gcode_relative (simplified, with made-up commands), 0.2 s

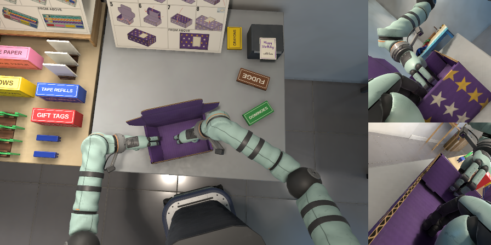R 460 -20 795, 0 0 -100, 14 99 0, 27, tips 13 20 104, 18 59 105, 4 60 105. L 475 110 816, -1 -37 -93, 4 93 -37, 27, tips 13 -21 104, 18 -61 105, 3 -60 105. Base. Camera 350 17 1745, 18 -4 -98, -24 -97 0

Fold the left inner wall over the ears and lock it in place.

T1 G91 G1 X0.0 Y0.0 Z0.0 A0.0 B0.0 C0.0 S29.0
T1 M100 (thumb) 0.0 -1.2 0.2
T2 G91 G1 X0.7 Y-1.3 Z-4.2 A7.8 B-0.2 C-0.1 S31.0
T2 M100 (thumb) 0.0 1.4 -0.1
T2 M100 (index) 0.0 -1.3 -0.2
T2 M100 (middle) 0.0 -1.4 -0.1
